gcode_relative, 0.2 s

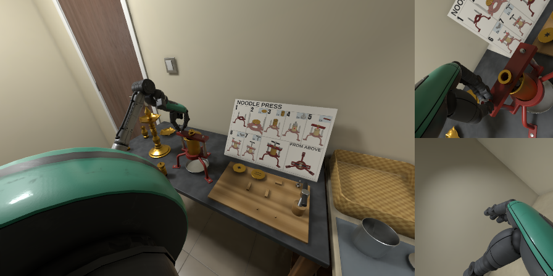R 385 -448 376, 71 70 11, 67 -71 21, 96, tips 15 -12 123, 21 106 124, 4 106 125, -13 107 122, -28 104 102. L 351 609 217, 1 12 -99, -100 8 0, 4, tips 16 -35 124, 22 -50 124, 6 -58 125, -10 -43 56, -22 -42 51. Base. Head 52 29. Camera 103 71 519, 49 69 -54, 78 -62 -8

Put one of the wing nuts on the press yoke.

T2 G91 G1 X0.1 Y-0.7 Z0.0 A1.4 B0.0 C3.3 S0.0
T2 M100 (thumb) 0.0 -1.1 0.0
